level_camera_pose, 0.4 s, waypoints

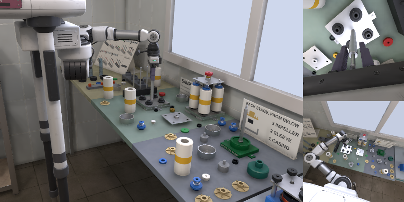R 22 427 1453, 1 100 0, -12 0 99, 28. Base. Camera 588, 1 36 93, 100 -4 0
R505607613501600500488500599028 B500500500

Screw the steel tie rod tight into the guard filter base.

R505607613501600500416501555028 B500501500
